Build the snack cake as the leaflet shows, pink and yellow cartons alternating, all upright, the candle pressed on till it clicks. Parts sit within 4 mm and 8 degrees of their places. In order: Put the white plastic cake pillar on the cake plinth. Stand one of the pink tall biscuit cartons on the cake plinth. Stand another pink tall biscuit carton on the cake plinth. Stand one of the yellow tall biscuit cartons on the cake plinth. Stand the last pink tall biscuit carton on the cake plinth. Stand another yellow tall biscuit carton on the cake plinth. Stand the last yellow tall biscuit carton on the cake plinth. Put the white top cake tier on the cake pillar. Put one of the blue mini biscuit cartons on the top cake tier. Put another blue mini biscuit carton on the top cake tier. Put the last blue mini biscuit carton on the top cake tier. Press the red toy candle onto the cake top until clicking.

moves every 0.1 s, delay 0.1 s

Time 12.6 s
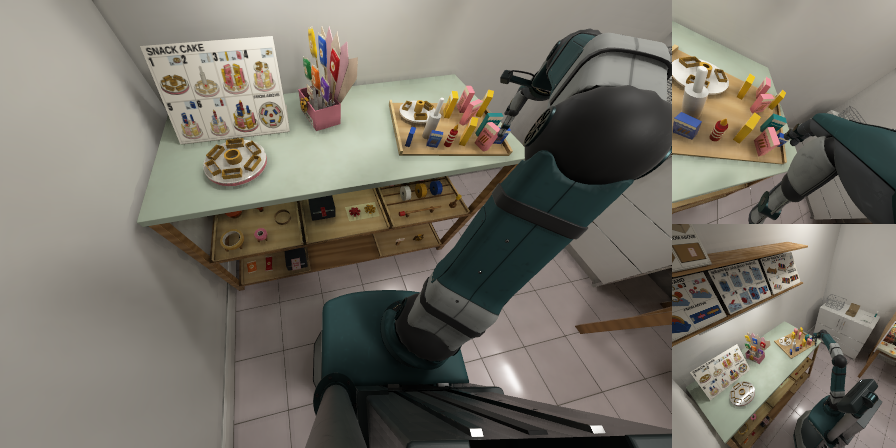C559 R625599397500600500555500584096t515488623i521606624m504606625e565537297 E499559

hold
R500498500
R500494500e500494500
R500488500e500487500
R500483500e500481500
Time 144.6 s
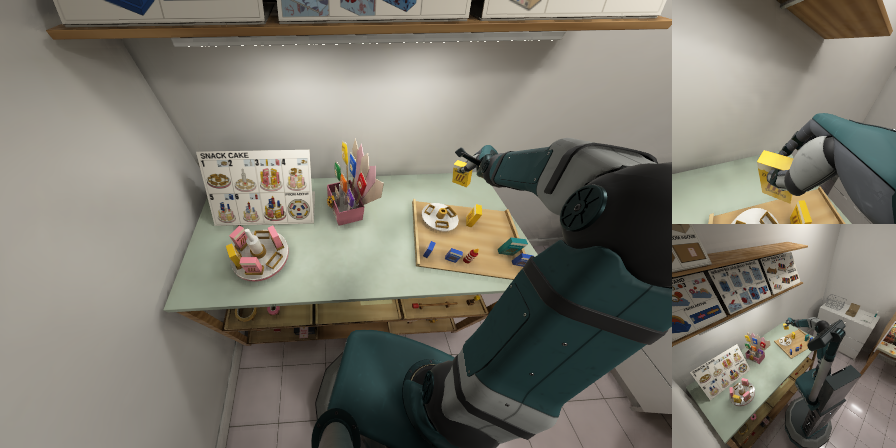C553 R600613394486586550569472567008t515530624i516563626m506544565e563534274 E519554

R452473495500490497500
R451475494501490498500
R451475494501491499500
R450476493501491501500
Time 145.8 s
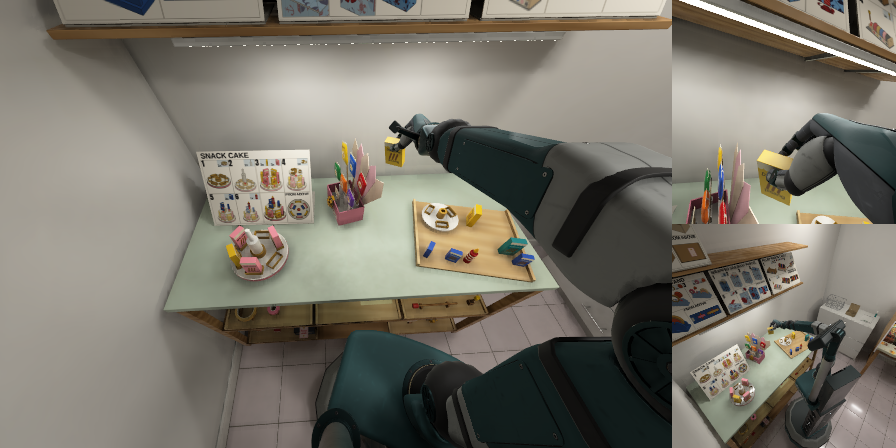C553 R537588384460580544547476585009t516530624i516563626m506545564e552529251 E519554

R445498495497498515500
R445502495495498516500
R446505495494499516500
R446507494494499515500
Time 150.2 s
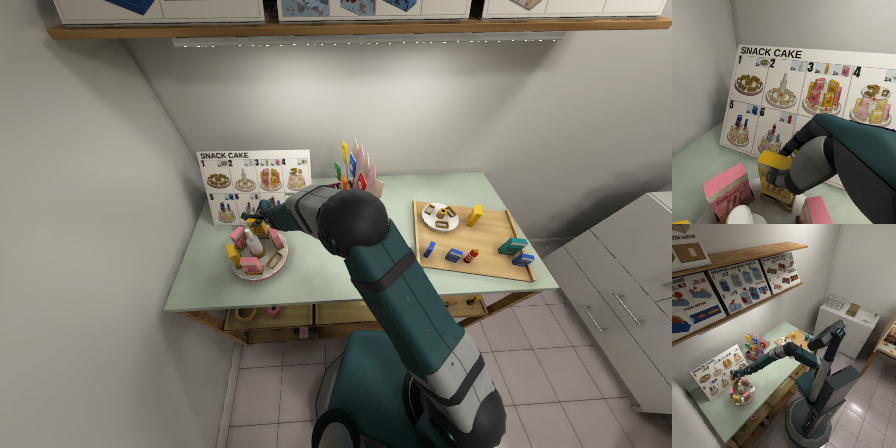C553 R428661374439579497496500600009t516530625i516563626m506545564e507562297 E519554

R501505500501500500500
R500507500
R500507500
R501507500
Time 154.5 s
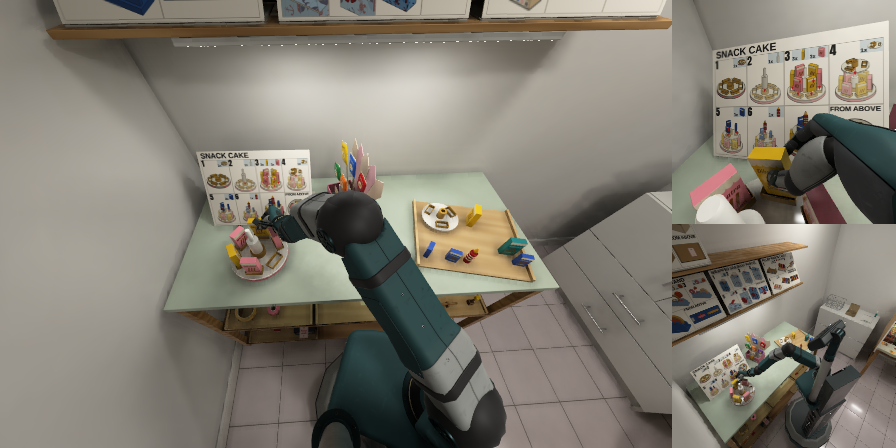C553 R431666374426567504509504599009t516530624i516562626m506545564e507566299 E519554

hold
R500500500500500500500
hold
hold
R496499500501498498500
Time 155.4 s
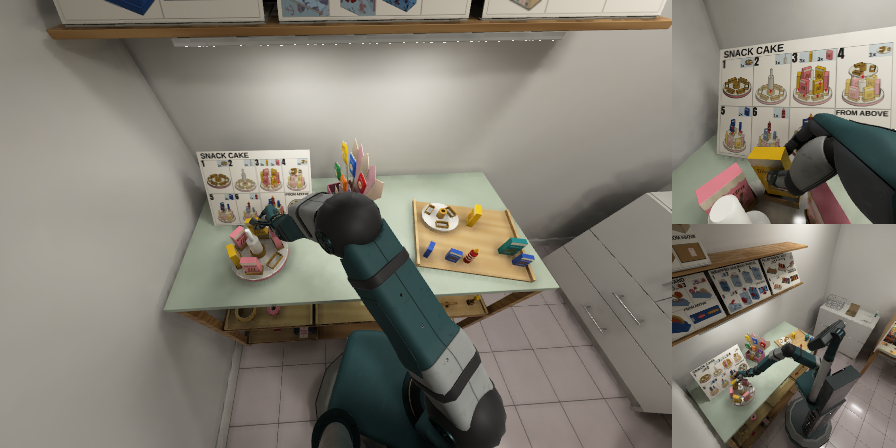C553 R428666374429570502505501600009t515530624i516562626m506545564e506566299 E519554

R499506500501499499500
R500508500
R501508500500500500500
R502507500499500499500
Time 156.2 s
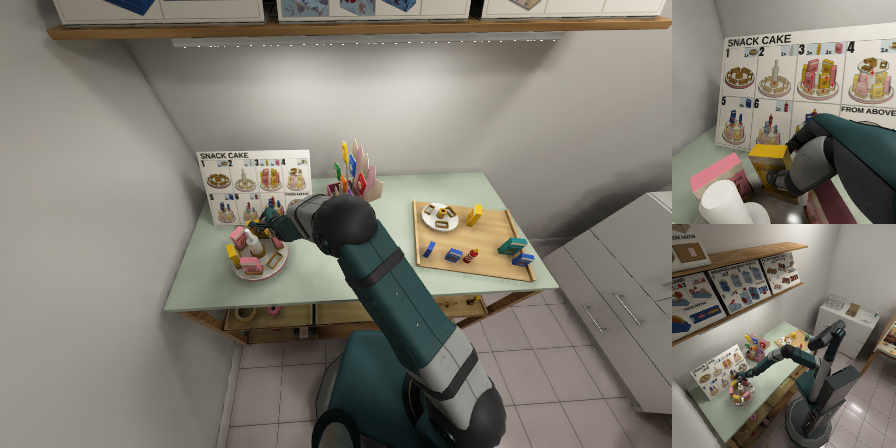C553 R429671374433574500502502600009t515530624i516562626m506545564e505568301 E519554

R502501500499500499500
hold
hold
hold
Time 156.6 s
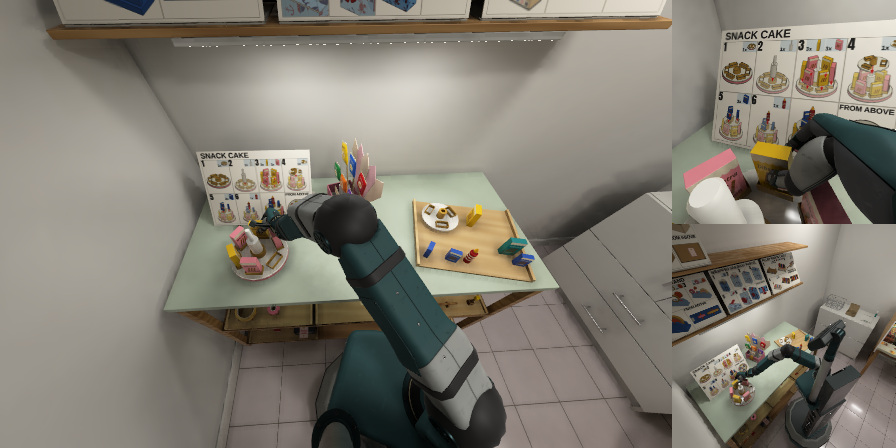C553 R430671375434575500502503600009t515530624i516562626m506545564e505568301 E519554

Rt500504499i500497499
R500500500t501500500i500499500
R500499500t500498500i500502500
R500497500t500496500i500504500
R500488500t500492500i500510500m500500502
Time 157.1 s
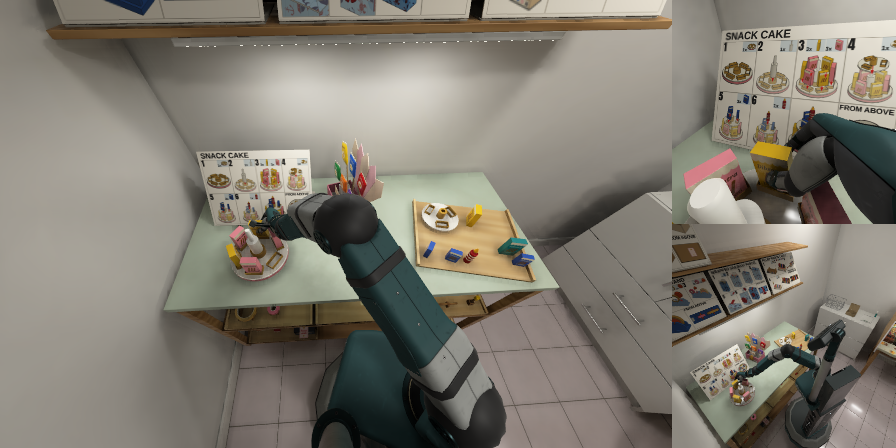C553 R430671374434575499502503600013t515528624i516565626m506545564e505568300 E519554

R501476500t500493500m500498504
R504462502500500499500t500496500i500505500m500499503
R508452504m500499507
R511447505501500499500
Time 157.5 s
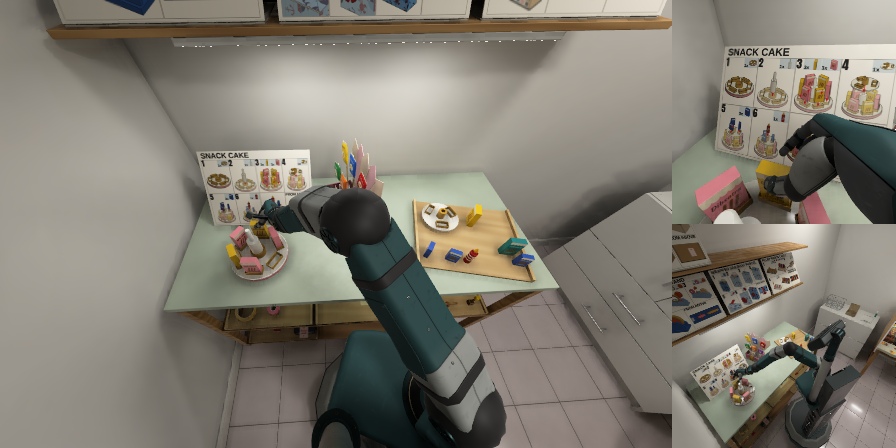C553 R432656375435576500503503600022t515521624i516573626m506543569e510559296 E519554

R512447505501500498500m500500505
R512448506500501498500
R512448507500501498500
R514448507501501498500
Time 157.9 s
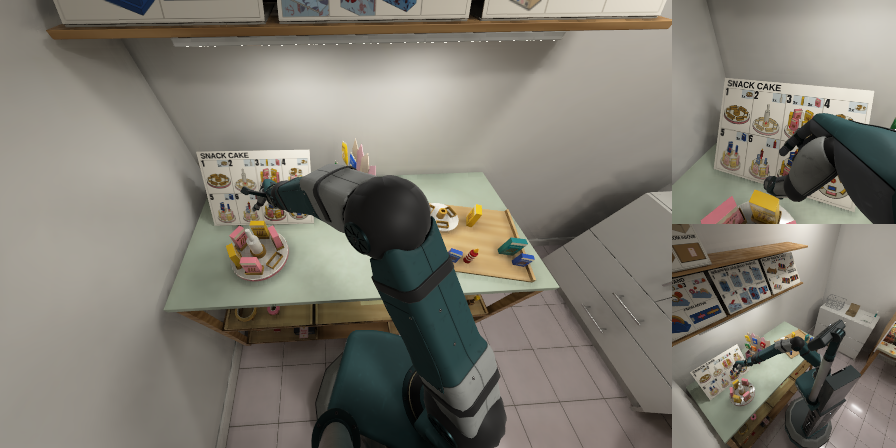C553 R437634378437577501504501600022t515521624i516573626m506543574e518549289 E519554

R516449508501501498500
R521453513501501497500
R526458517502502496500
R532463521502502495500
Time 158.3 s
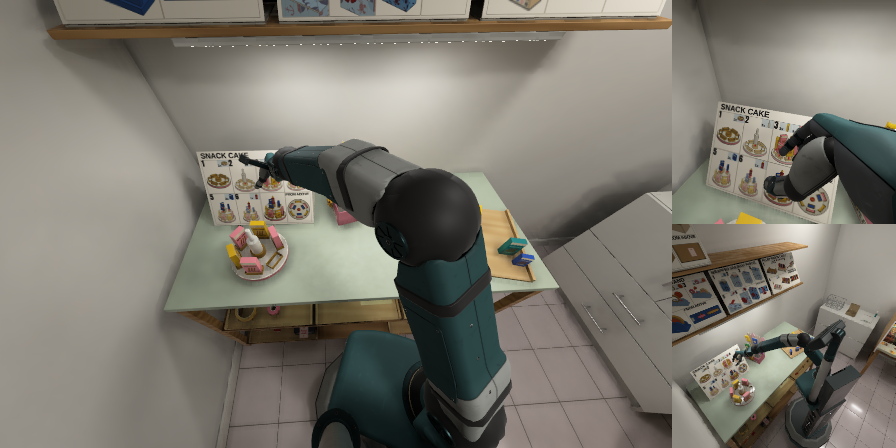C553 R446614383440580504506499600022t515521624i516573626m506543574e525543284 E519554

R536468523502502495500
R539474524502503494500
R542478525502503494500
R544481525501503494500
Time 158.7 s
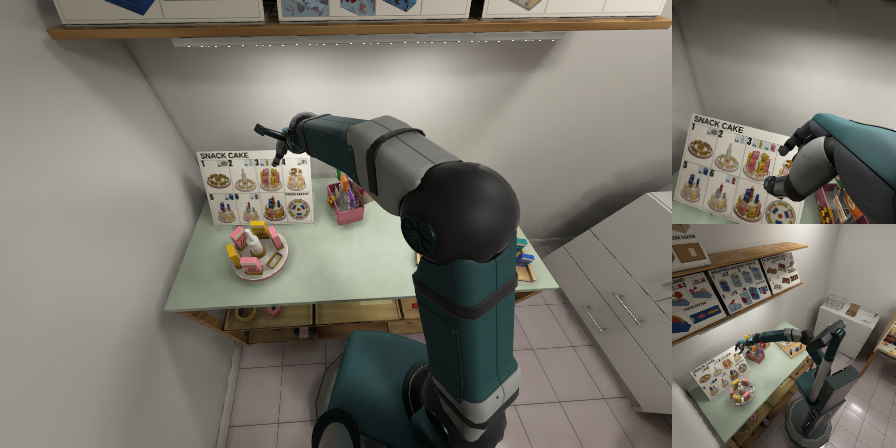C553 R462602393447584509510496599022t515521624i516573626m506543574e531541284 E519554

R546483524501503493500
R547486523501503493500
R548489522501503493500
R550491521501503493500
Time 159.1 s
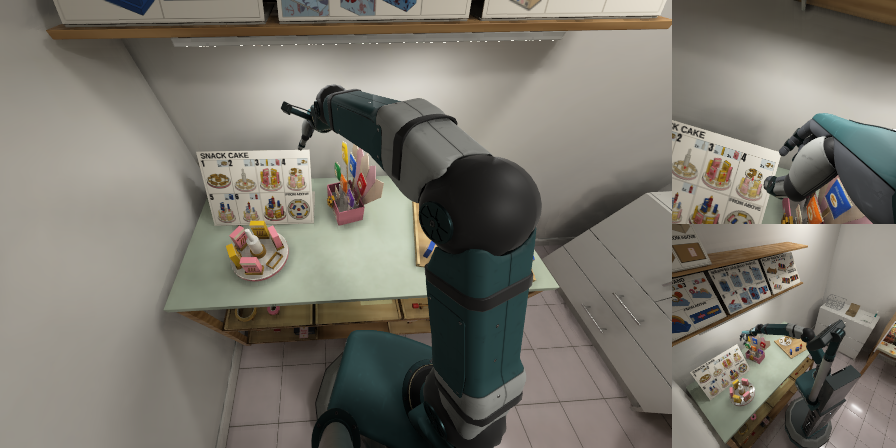C553 R482596403456589512513493599022t515521624i516573626m506543574e536541286 E519554

R551492520501503493500
R551494518501503493500
R551494517501503493500
R553495515500503493500
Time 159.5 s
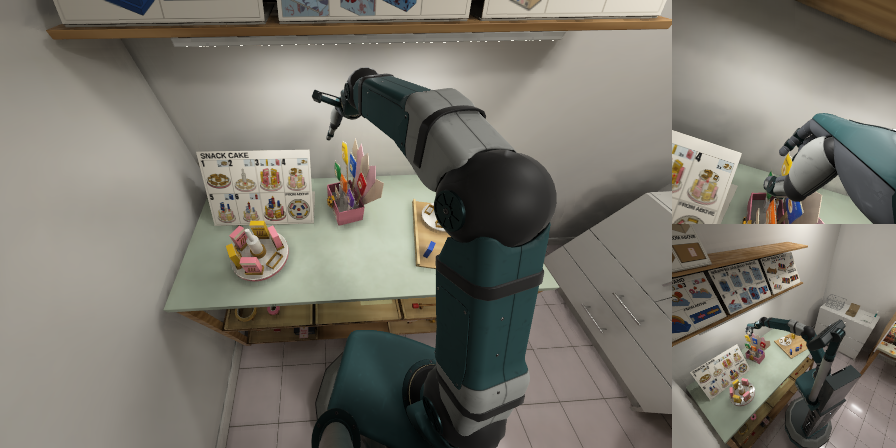C553 R503593411466593515516491598022t515521624i516573626m506543574e541541289 E519554

R554497513500503493500
R554498511500502493500
R554498510499502493500
R554499508499503493500
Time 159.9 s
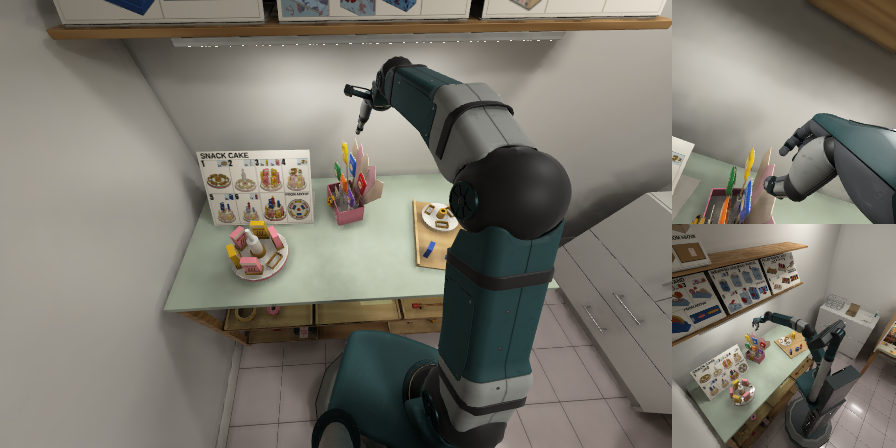C553 R526592416476596515519490598022t515521624i516573626m506543574e547542291 E519554

R554500507499503494500
R555500505499502494500
R555501502498502493500
R555502500498502494500
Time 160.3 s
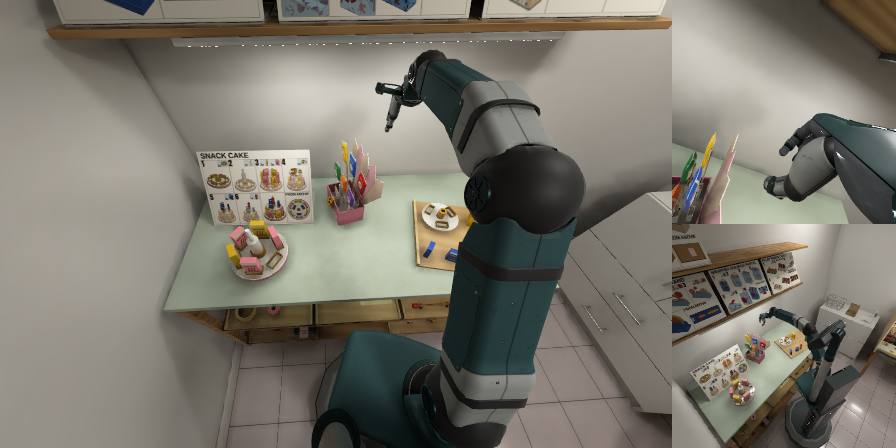C553 R549593418485598513521490597022t515521624i516573626m506543574e553543293 E519554

R555503499498502494500
R555504498498502494500
R555504496498502494500
R554505494498502494500
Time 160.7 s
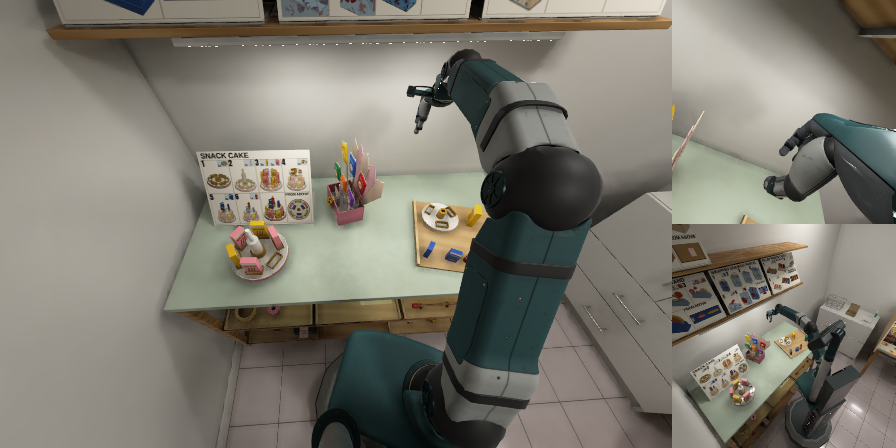C553 R571594417494599511524491597022t515521624i516573626m506543574e559545295 E519554

R554507491497502494500
R554509490497502494500
R553511489497502495500
R552513487497502495500
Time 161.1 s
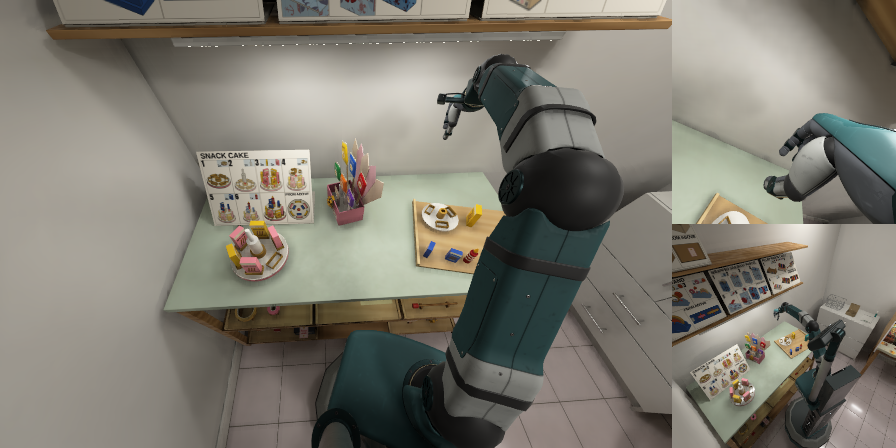C553 R594598413502600507526493596022t515521624i516573626m506543574e565546295 E519554

R551515485497502495500
R549518484497502495500
R548521483497501495500
R544526483497501496500
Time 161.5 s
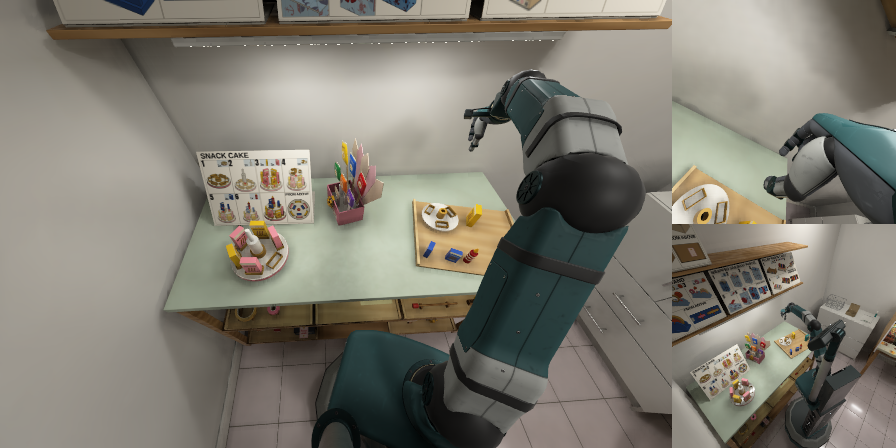C553 R615606406509600502528495596022t515521624i516573626m506543574e572547295 E519554

R540532483497501496500
R535538484497501497500
R529543486498501497500
R522547489498501498500
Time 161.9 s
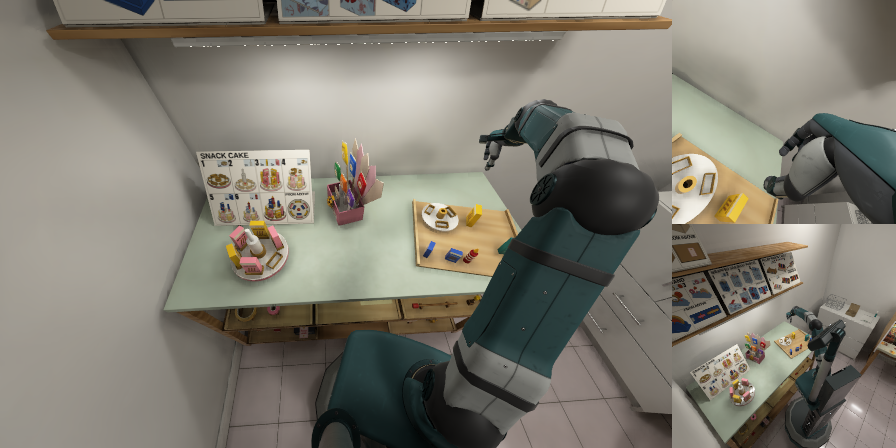C553 R629622400514599498529498596022t515521624i516573626m506543574e578550295 E519554

R516550492
R514552493499500499500
R513548493499500499500
R508530495
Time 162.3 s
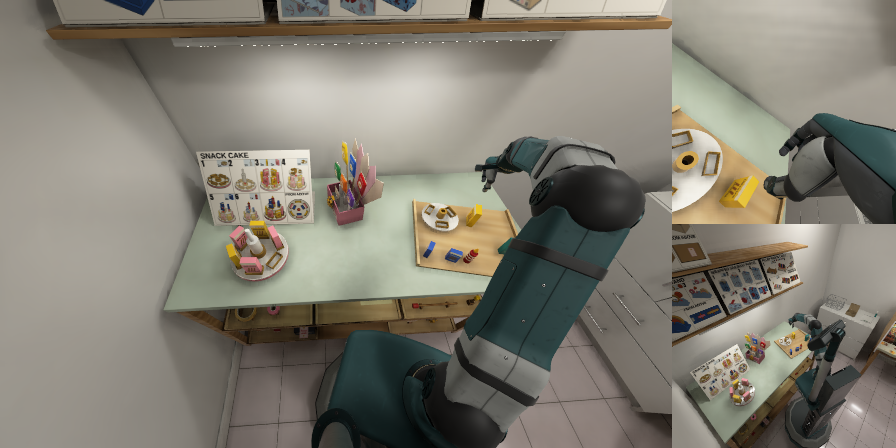C553 R635643396516599495530500595022t515521624i516573626m506543574e582555299 E519554

hold
hold
R500499500
R501503500
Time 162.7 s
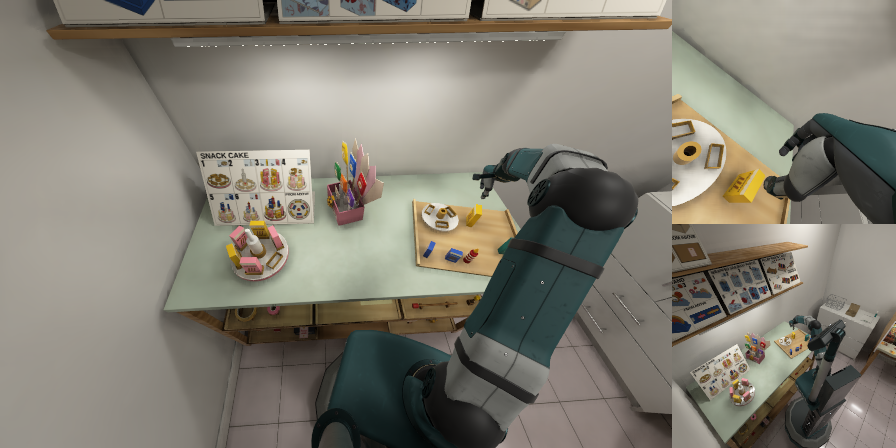C553 R636645396516599495530500595022t515521624i516573626m506543574e583556300 E519554

R505519498500500499500
R508534496
R508534496
R504524498
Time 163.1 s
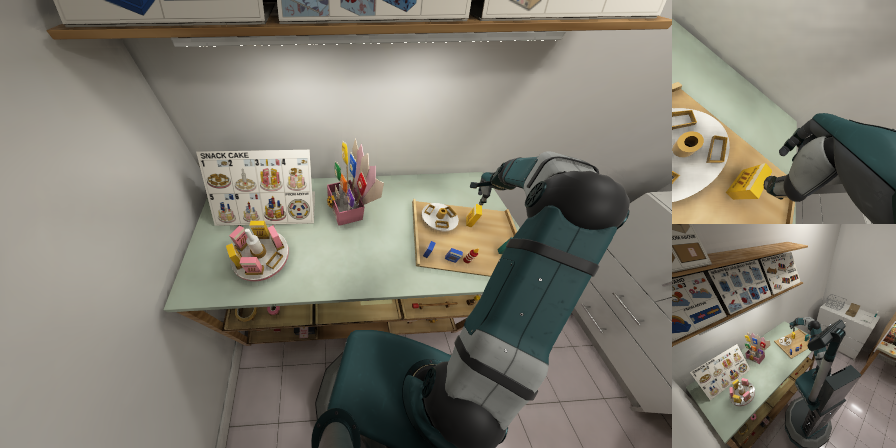C553 R639656395517598495530500595022t515521624i516573626m506543574e586560303 E519554

R501513498500500500500
hold
hold
hold
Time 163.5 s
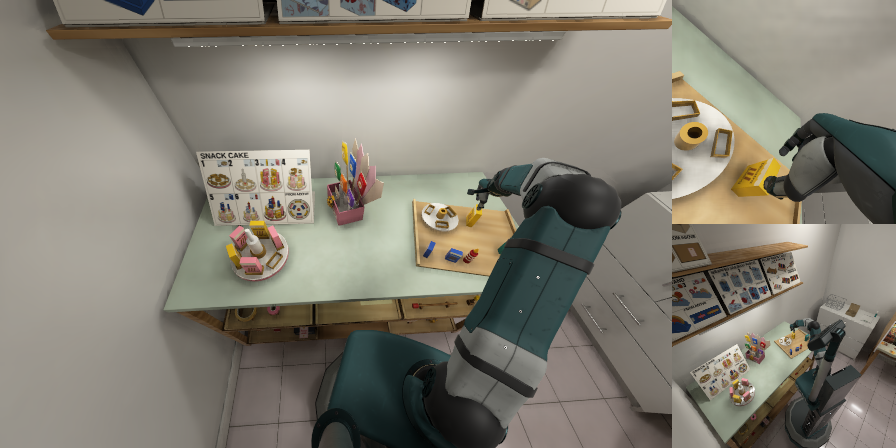C553 R639660394517598495530500595022t515521624i516573626m506543574e586562304 E519554

hold
Rt500488500i500511499
Rt500486500i500514499
Rt500488500i500511500
hold
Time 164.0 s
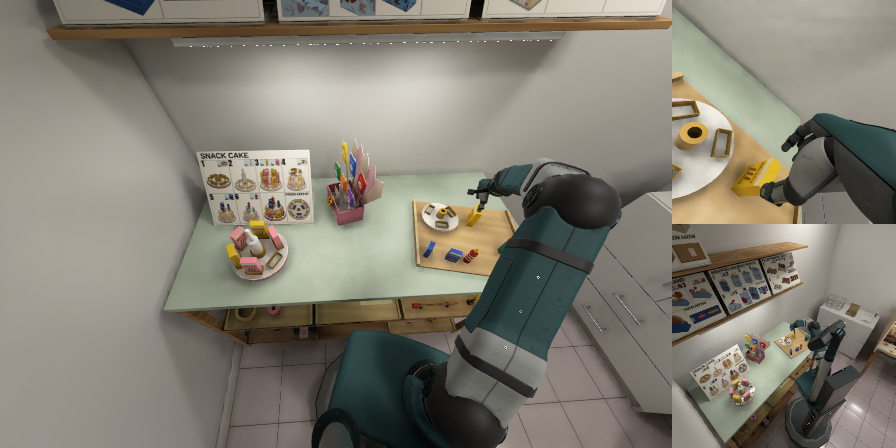C553 R639660394517598495530500595041t515509624i516585625m506543574e586562304 E519554

hold
hold
R503502500500501500500
R508507499500502500500
R511513498500502500500
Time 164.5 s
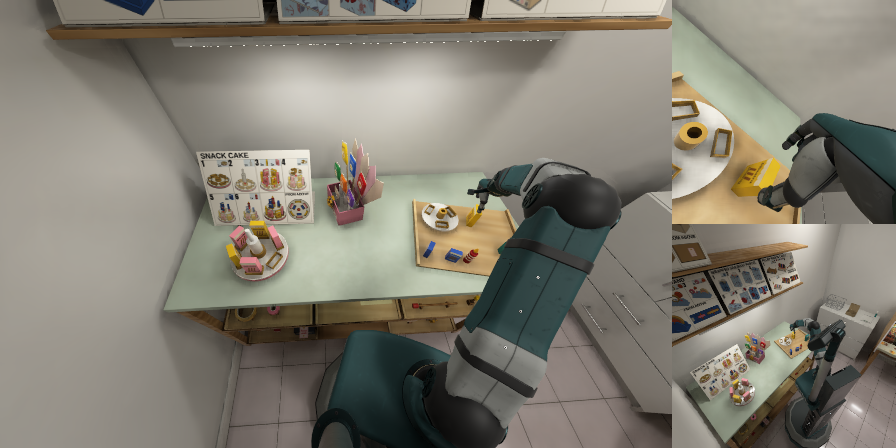C553 R640660394517598495531500595044t515507624i516587626m506543574e587563304 E519554

R510519498500502500500
R506520499
R502517500
R500511500
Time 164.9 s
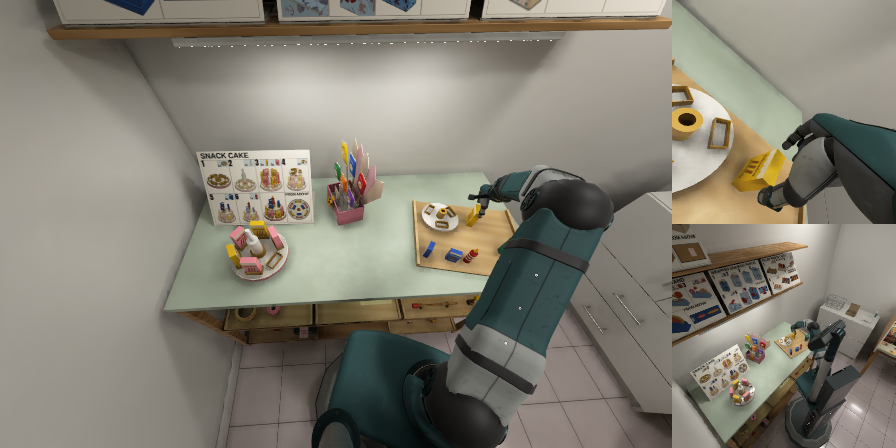C553 R643668394516599494533500594044t515507624i516587626m506543574e590567306 E519554

hold
hold
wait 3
Rt500506500i500496500
hold
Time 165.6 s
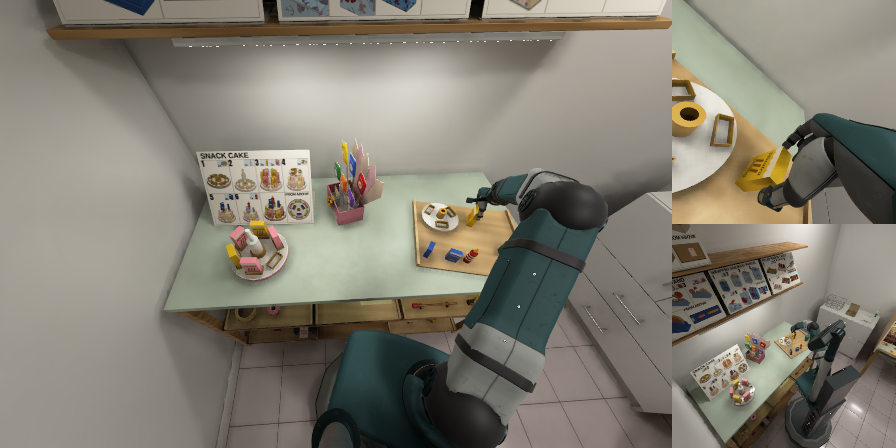C553 R643670394516599495533500594042t515508624i516586626m506543574e590568306 E519554

Rt500506500i500496500
Rt500504500i499495500
Rt500503500
Rt500503500i500495500
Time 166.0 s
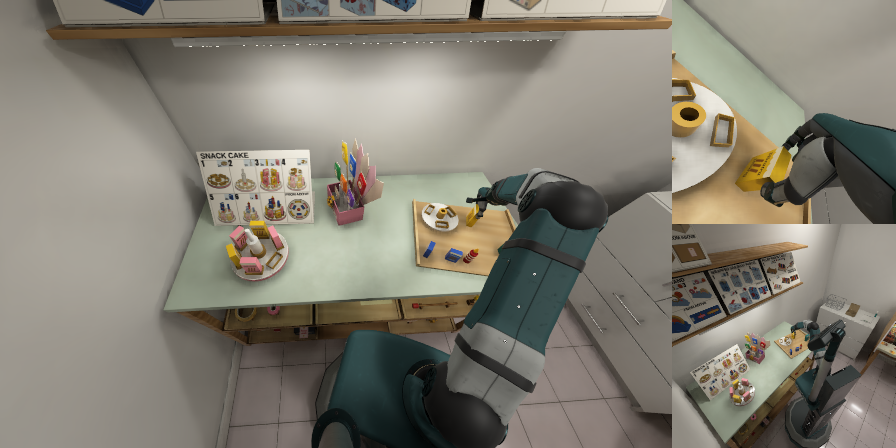C553 R643670394516599495533500594033t515514624i515580626m506543574e590568306 E519554

Rt500499500i500495500
Rt500501500i500498500
R500500500500498499500t500501500m500500499
R499501500499495497500m500500498
R499501500498492494500
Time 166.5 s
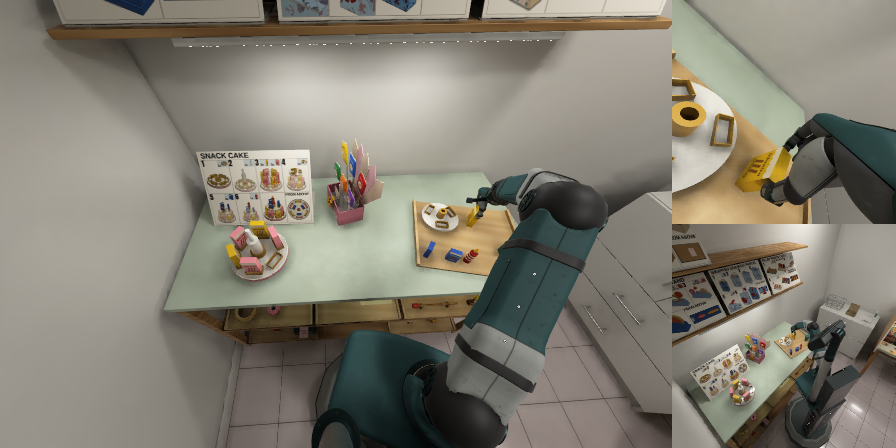C553 R643670394518598495531500595033t515513624i515578626m506544574e590568306 E519554

R498502499498489492500
R498502499498488490500
R498501500498487489500i501500500
R498501500499487489500
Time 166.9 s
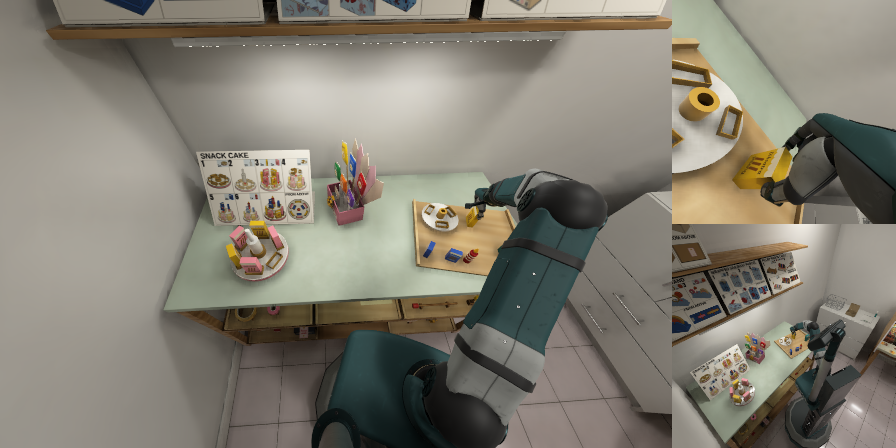C553 R643670394531595496516500599033t515513624i515578626m506543572e589567306 E519554

R498501499499488488500t500503500i500498500
R498501499500488488500t501503500
R498502499500489488500
R498502498501489487500
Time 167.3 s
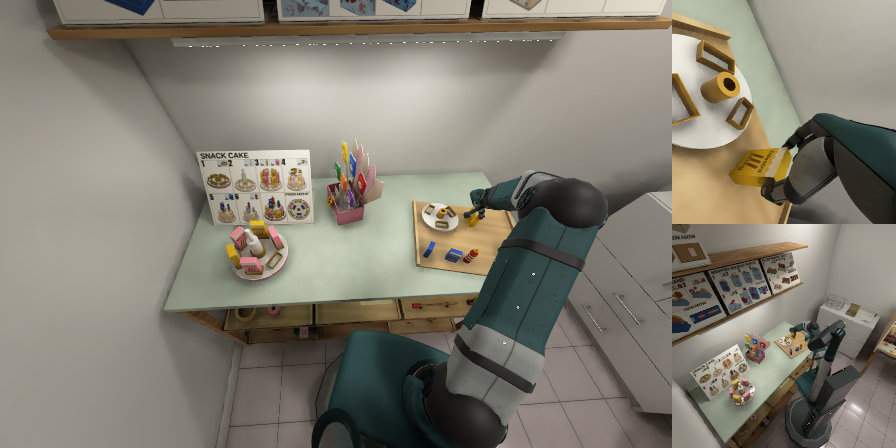C553 R643670394548588502497499600032t515514624i515579626m506543572e588565306 E519554

R498502498501490487500t500502500
R498502499502491487500
R498502499502491487500
R498502499502493489500
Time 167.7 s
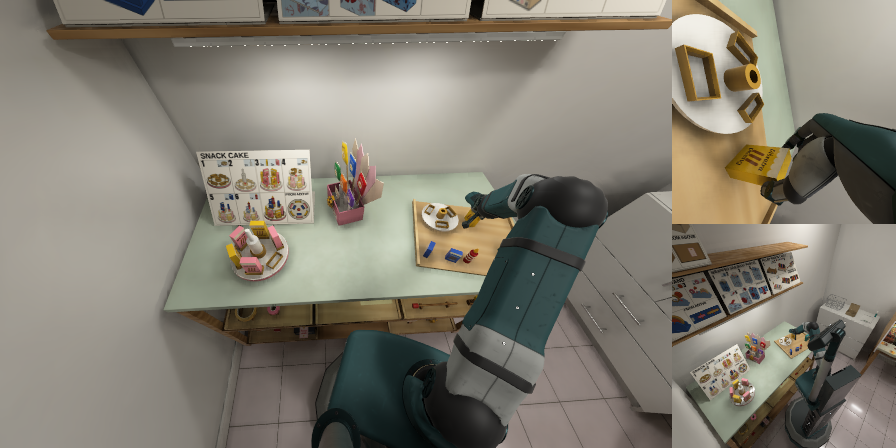C553 R643671394563577512483499598032t515514624i515579626m506543572e587565306 E519554

R499501499502495491500
R500501499501497494500
hold
hold
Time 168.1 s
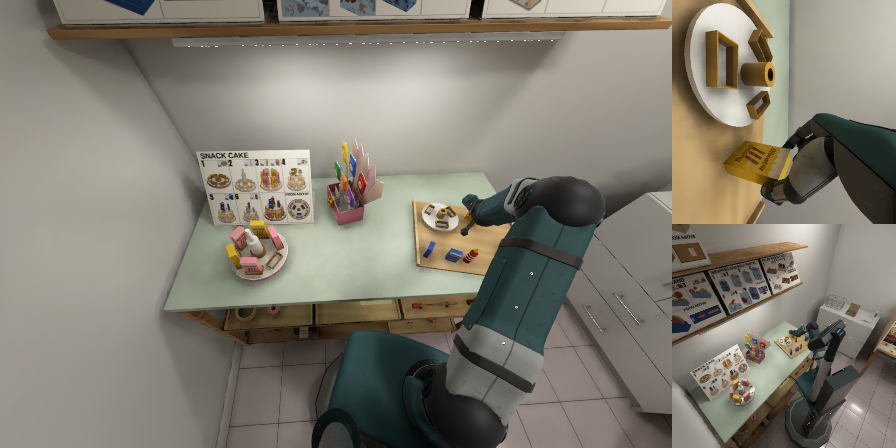C553 R642671393570569518476500597032t515514624i515579626m506543572e587565306 E519554

R500500500500500500500
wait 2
Rt500501500i500499500
R500499500t501500500i500500501
Rt500498500i500502500
R500497500t500495500i500504500
R500488500t499491500i500509499m500500501
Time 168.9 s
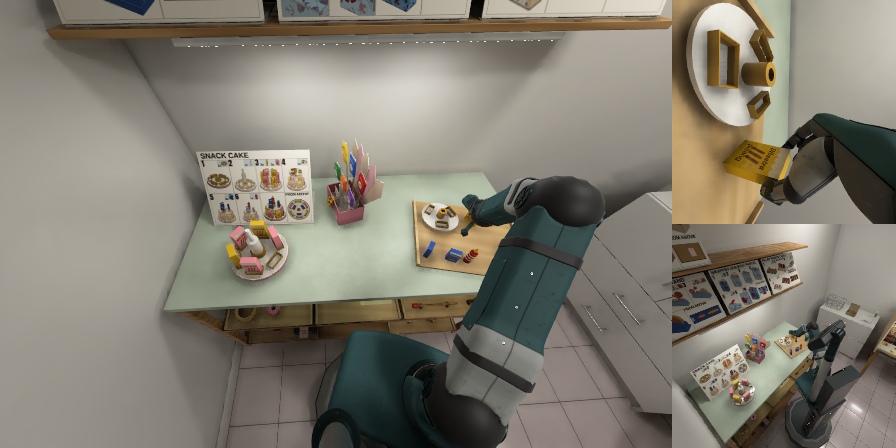C553 R642671393570569518476500597034t515513624i515580626m506543572e587565306 E519554

R500479500501501501500t500494500i500507499
R501480500503504505500m500500501
R503486500505508509500m500500501
R504492500507510512500
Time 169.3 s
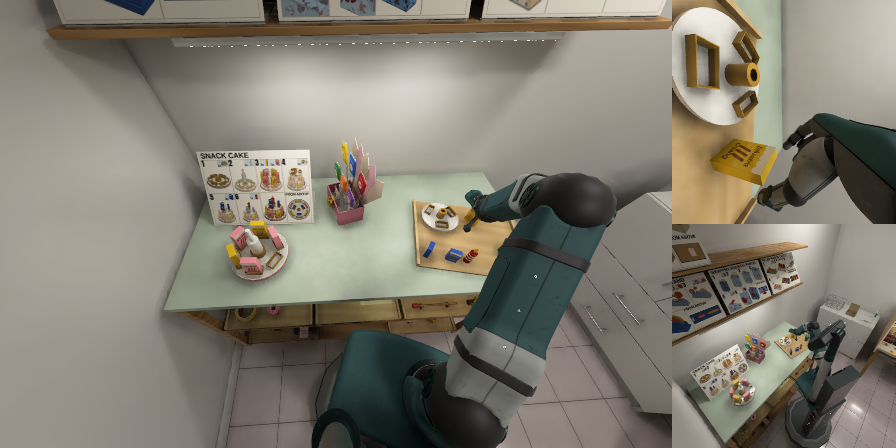C553 R643664393568572517480496598044t515506625i515588625m506543573e585561303 E519554

R503494500507511513500m500500501
R502495500507511512500
R503496500508511512500
R504498499508511512500
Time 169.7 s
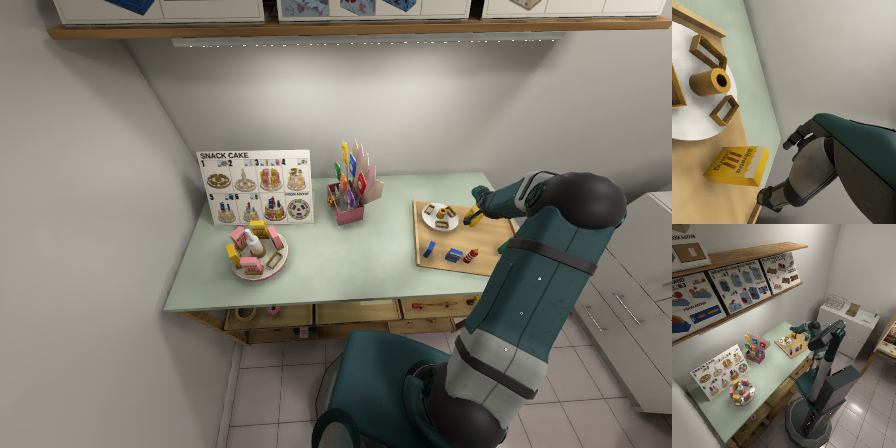C553 R643661393556581516497483598045t515506624i515588625m506543574e586560302 E519554

R504498499507511512500
R503497499507511512500
R502497499507511512500
R502498499508511512500
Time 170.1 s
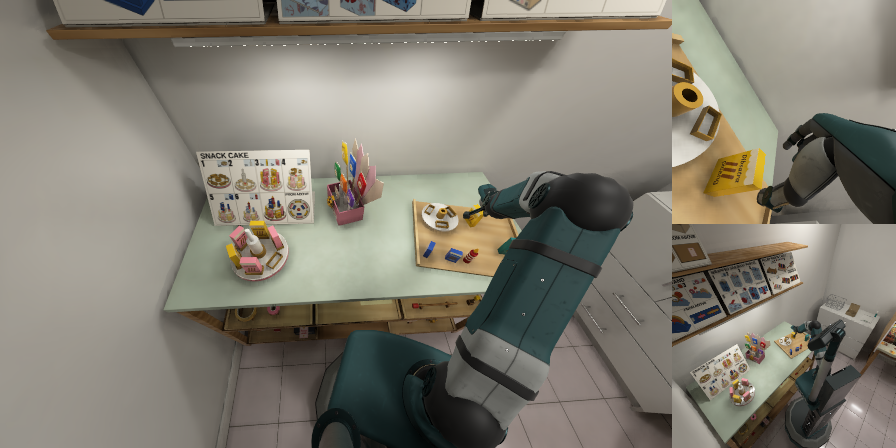C553 R644661393543589517517473595045t515506624i515588625m506543574e587559301 E519554

R503498499508511512500
R504499499508511512500
R504498499508511512500
R503499498507511512500
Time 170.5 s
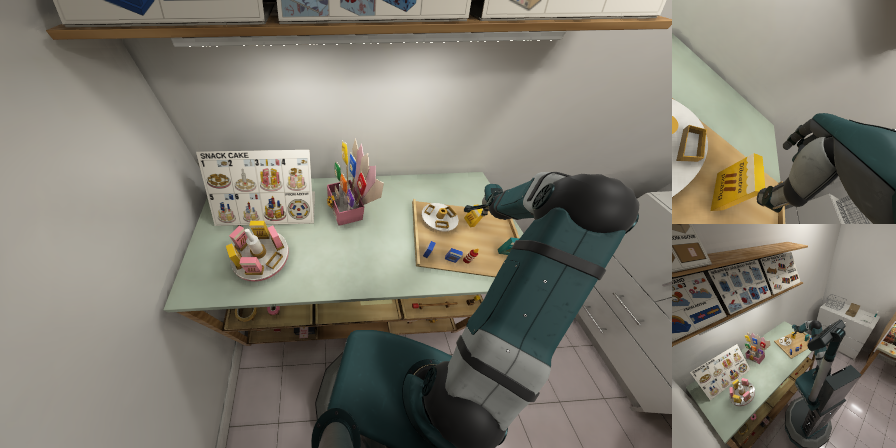C553 R645660393529593523537467587045t515506624i515588625m506543574e588559301 E519554

R503499498507510512500
R503499499508511512500
R503498499509511512500
R503499498508511512500
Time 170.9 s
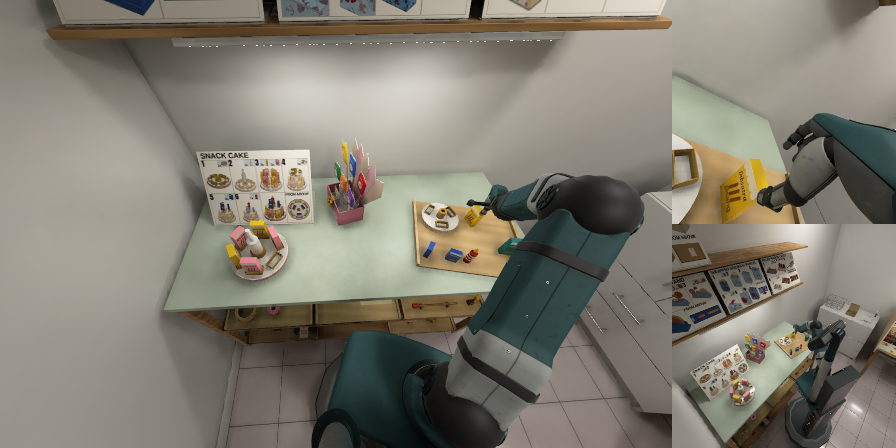C553 R646660393516594530557467575045t515506624i515588625m506543574e589559300 E519554

R503499498508510512500
R503499498508510512500
R503499498508511512500
R503499498508511512500
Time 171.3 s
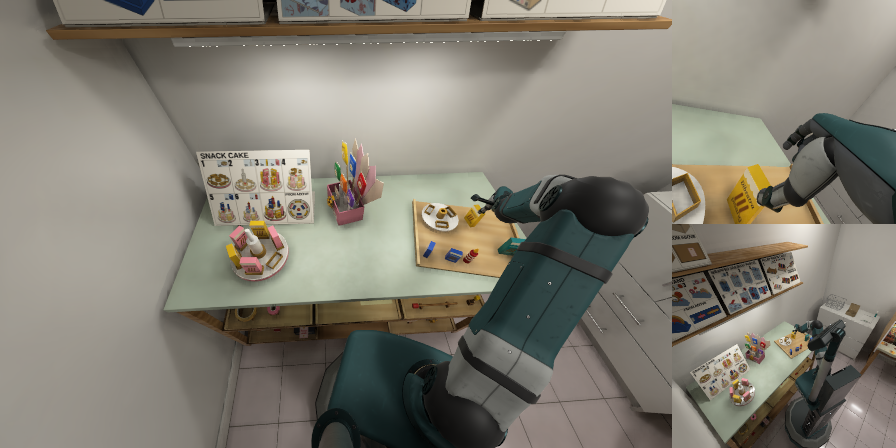C553 R646659392505592540573470561045t515506624i515588625m506543574e589559299 E519554

R503499498509510512500
R503499499509510511500
R503500498508510512500
R502500498508510512500
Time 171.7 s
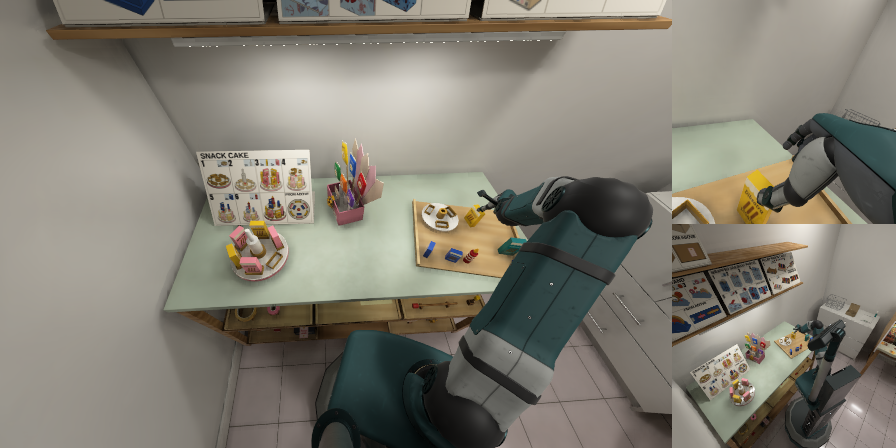C553 R647658392496586551586477545045t515506624i515588625m506543574e590559299 E519554

R502500498509510512500
R503500498509510512500
R503501498509510512500
R502501498508510511500
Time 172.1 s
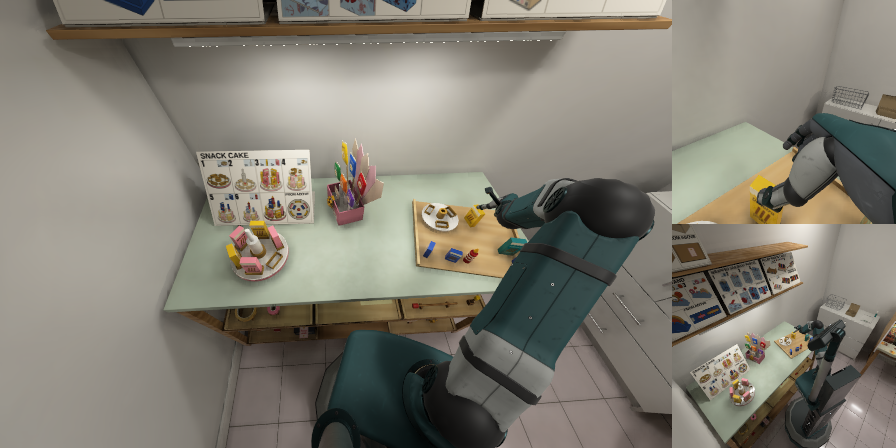C553 R648658392490577563595489529045t515506624i515588625m506543574e591560299 E519554

R502501498507509510500
R502504499505506507500
R501507499503504504500
R501506500
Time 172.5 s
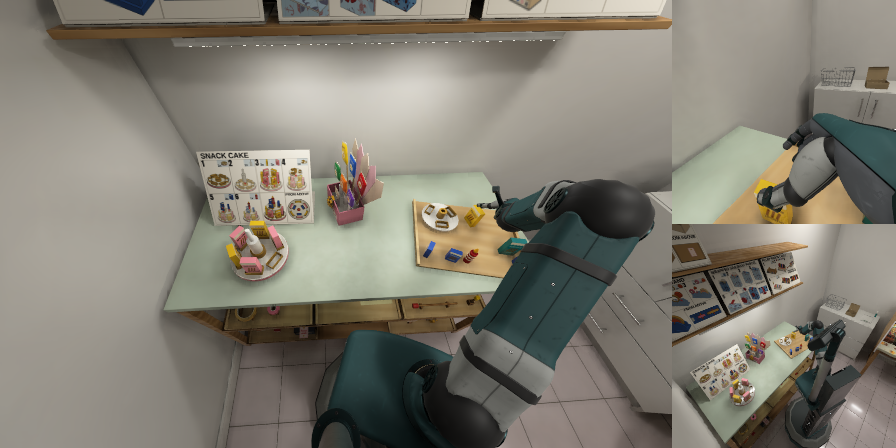C553 R648659392488570571598499518045t515506624i515588625m506543574e592561299 E519554

hold
R500500500500500500500
hold
hold
Rt500511500i501487500
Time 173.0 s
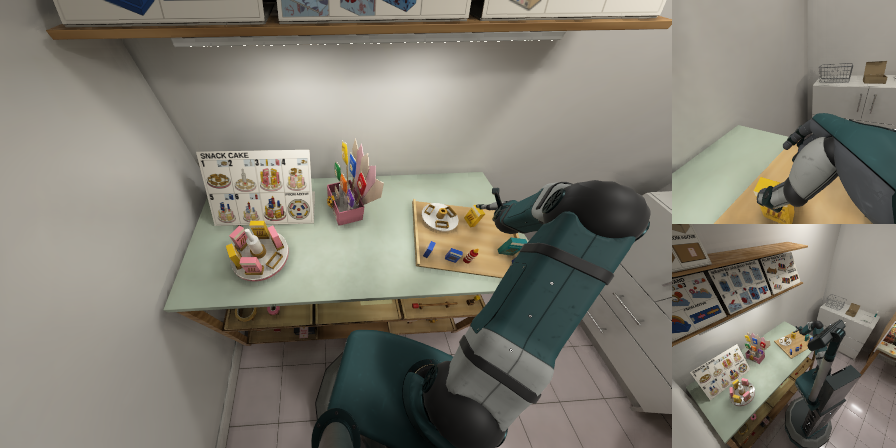C553 R648660392488569571599500517045t515506624i515588625m506543574e592561299 E519554

hold
Rt500510500i501488500
Rt500508500i500496500
Rt500498500i500499500
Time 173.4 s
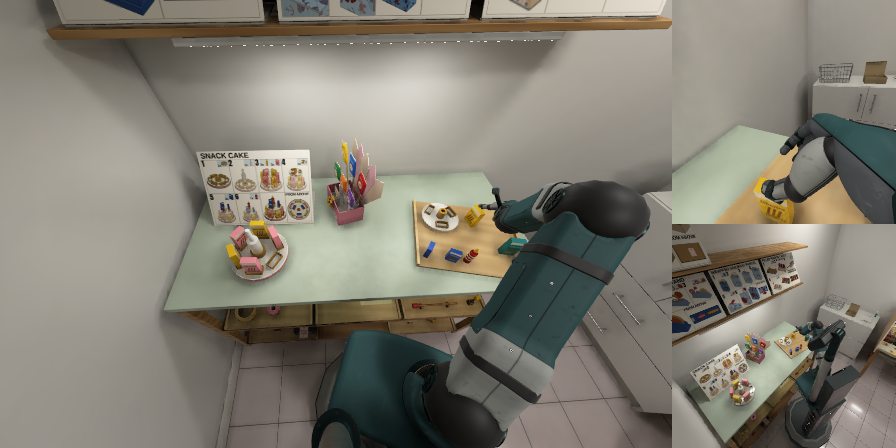C553 R648660392488569571599500517026t515518625i516574625m506543574e592561299 E519554

Rt500498500i500498500m500500499
Rt500500499i500499500m500501500
Rt500503500m500500499
Rt500505500i500499500m500500501
Rt500501500m500499500
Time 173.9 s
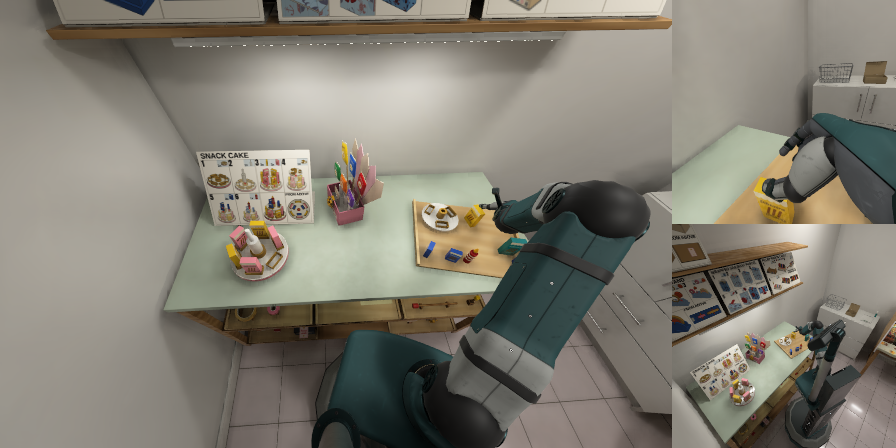C553 R648660392488569571599500517025t515519624i516573625m506544574e592561299 E519554

Rt500502500m500500501
Rm500500499
R497502500501500500500t499500500i500501500m500501500
R492506500t500501500i500499500m500500499
R489513501501499500500i500501500m500500501
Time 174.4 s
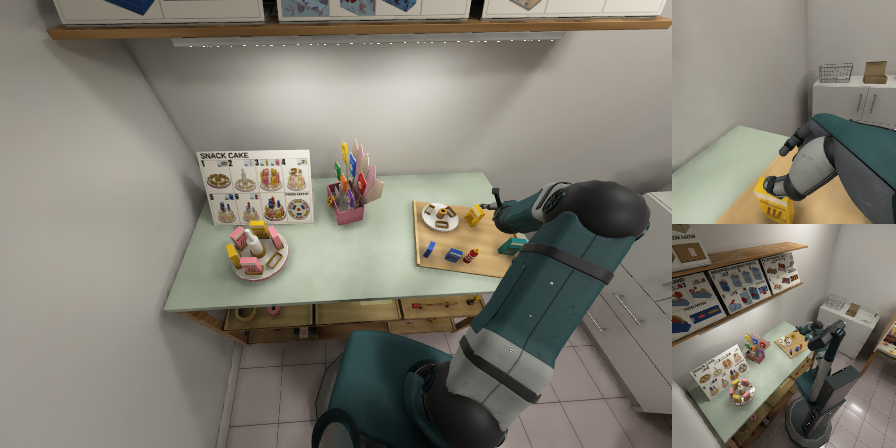C553 R648661392488568572599500517023t515521624i516573625m506544574e591561300 E519554

R490520501501499500500t500502500i499499500m500500499
R494521501
R498516501i500499500
R499510500t500499500m500500501
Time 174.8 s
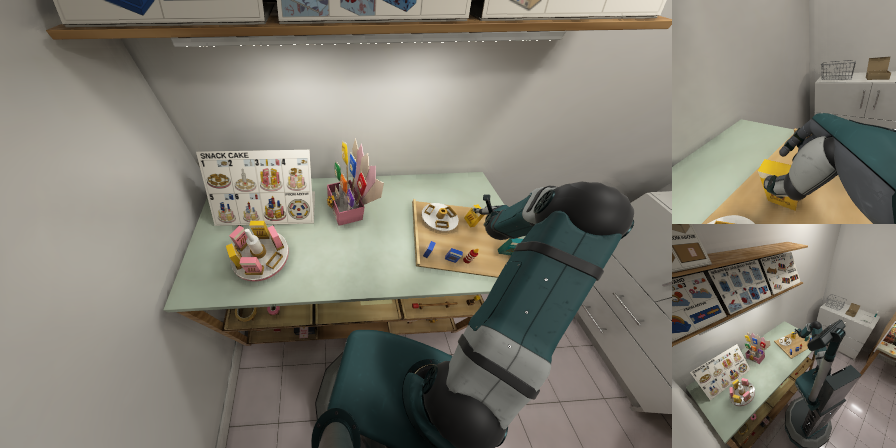C553 R644669392487568572598500518021t515522624i515572625m506544573e593566303 E519554

Rt500499500
hold
R500500500m500500501
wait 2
Rt500505500i500496500
hold
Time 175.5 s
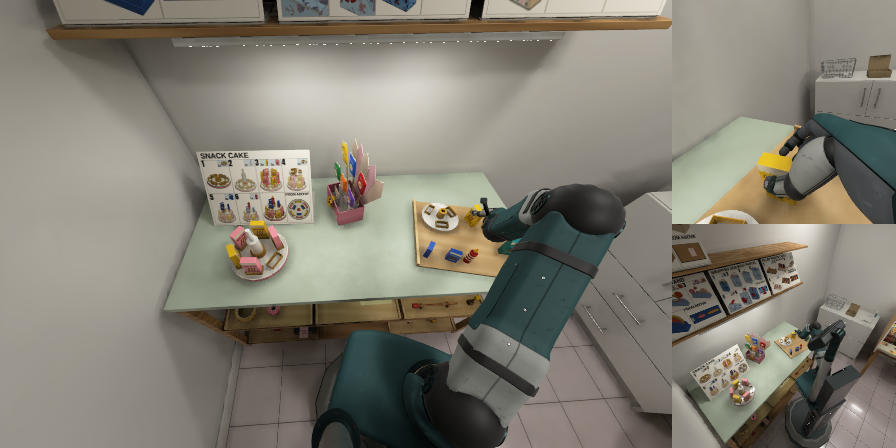C553 R644670392487568572598500518021t515522624i516572625m506543574e593567304 E519554

Rt500505500i500496500
Rt500504500i500496500
Rt500504500i500496500
Rt500504500i500496500
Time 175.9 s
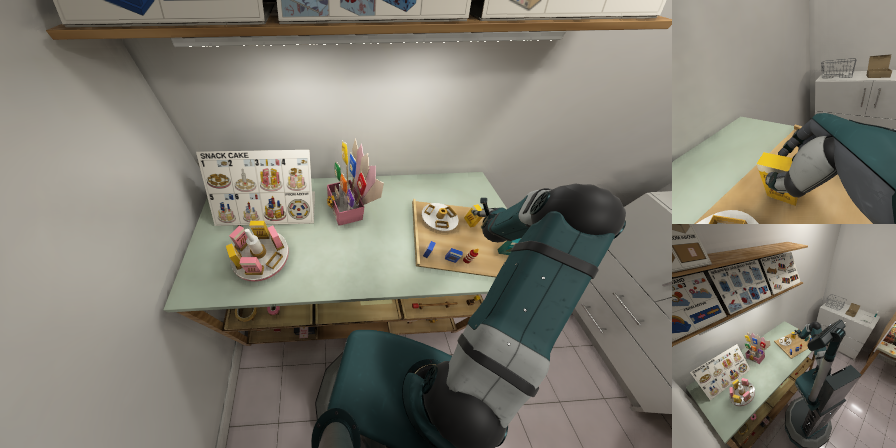C553 R644670392487568572598500518012t515528624i516566625m506543574e593566304 E519554

Rt500504500i500495500
Rt499500500i500499500
Rt500501499m500500499
Rm500500498
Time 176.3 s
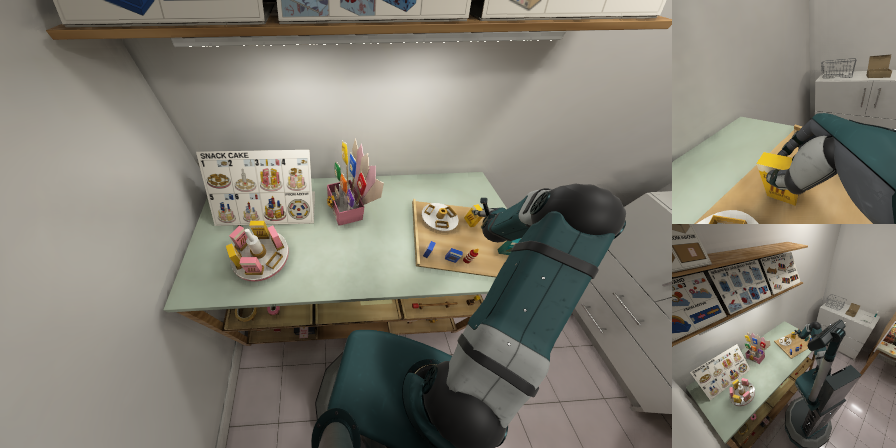C553 R644670392487568573598500518010t515529625i516564626m506543574e593566304 E519554

R500500500498499500500t500503499i500497499
R500500501494497499500
R501499502490494498500
R501498502487492497500i500498500
